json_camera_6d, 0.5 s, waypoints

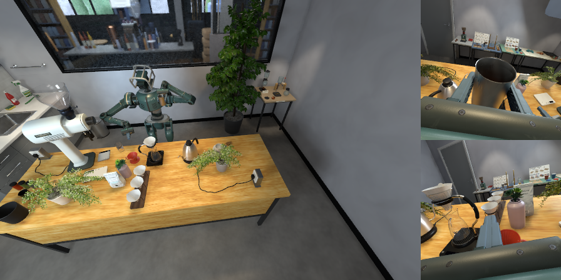R -797 -18 1513, 42 70 -58, -91 29 -30, 0. L -445 -369 1421, 3 86 -51, -100 3 0, 57. Base. Camera 1274, 0 -71 -70
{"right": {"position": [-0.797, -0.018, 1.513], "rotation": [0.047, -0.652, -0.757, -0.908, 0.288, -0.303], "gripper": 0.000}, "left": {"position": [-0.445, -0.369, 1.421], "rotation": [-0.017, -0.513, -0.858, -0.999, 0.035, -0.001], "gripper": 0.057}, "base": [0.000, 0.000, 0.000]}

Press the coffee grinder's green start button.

{"right": {"position": [-0.797, -0.019, 1.513], "rotation": [0.046, -0.652, -0.757, -0.908, 0.288, -0.303], "gripper": 0.000}, "left": {"position": [-0.445, -0.369, 1.421], "rotation": [-0.018, -0.513, -0.858, -0.999, 0.035, -0.001], "gripper": 0.047}, "base": [0.013, -0.073, -0.070]}
